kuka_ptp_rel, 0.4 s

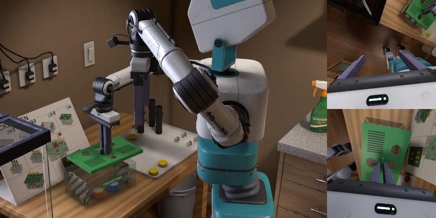R joints 84 34 -89 92 -95 88 10, 491 -153 164, -1 0 -100, 75 -66 -1, 11. L joints 156 48 -110 109 140 -106 60, 301 220 500, 0 0 -100, 0 -100 0, 128. Torso joints 400. Base. Camera 135 1490 1063, 8 -91 -40, -100 -9 2

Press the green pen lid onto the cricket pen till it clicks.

R: PTP_REL {A1 -0.76, A2 -5.99, A3 -0.45, A4 -5.75, A5 -0.83, A6 -0.49, A7 0.77}
R: GRIP(0.2)
